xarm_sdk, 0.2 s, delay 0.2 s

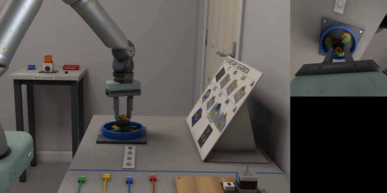R 427 243 74, 0 0 -100, -94 -33 0, 33. Base. Camera 480 -973 422, 2 97 -22, 100 -1 2
arm.set_servo_cartesian([427.0, 243.3, 73.6, -180.0, -0.1, -70.4])
arm.set_gripper_position(253)
base.move(0.0, 0.0, 0.0)

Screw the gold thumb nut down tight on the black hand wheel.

arm.set_servo_cartesian([427.1, 243.4, 73.6, -180.0, -0.2, -17.0])
base.move(0.0, 0.1, 0.0)
